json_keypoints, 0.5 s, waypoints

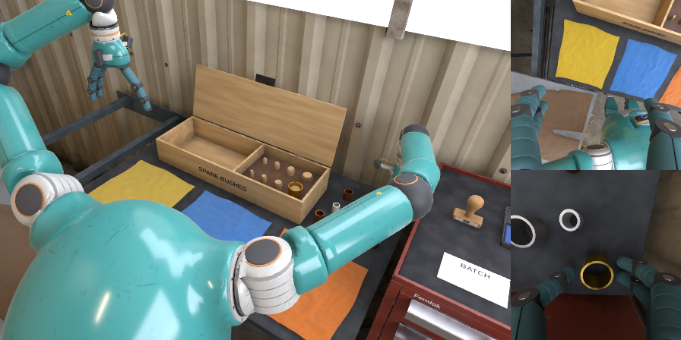R 638 -453 29, 1 0 -100, 99 -12 1, 55, tips 0 -36 146, 12 36 147, -12 36 147. L 364 246 361, 0 0 -100, 0 -100 0, 126, tips 0 75 145, 12 -74 147, -12 -74 147. Base. Camera -280 -339 789, 74 27 -62, 36 -93 2
{"right": {"points": [637.4, -452.9, 148.7, 601.0, -448.7, 28.5, 675.4, -457.4, 29.0], "thumb": [0.0, -36.3, 146.0], "index": [11.5, 35.9, 146.6], "middle": [-11.5, 35.5, 146.9]}, "left": {"points": [363.9, 246.5, 481.1, 364.0, 173.4, 361.1, 363.8, 319.5, 361.1], "thumb": [0.0, 75.1, 145.4], "index": [11.5, -74.1, 146.5], "middle": [-11.5, -74.1, 146.5]}, "base": [0.0, 0.0, 0.000]}

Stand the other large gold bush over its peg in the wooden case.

{"right": {"points": [637.4, -453.1, 148.9, 609.5, -449.9, 28.7, 667.0, -456.6, 29.1], "thumb": [0.0, -26.0, 146.1], "index": [11.5, 27.5, 146.6], "middle": [-11.5, 26.7, 146.9]}, "left": {"points": [363.9, 246.5, 481.1, 364.0, 173.3, 361.1, 363.8, 319.4, 361.1]}, "base": [-0.1, -0.1, 0.000]}
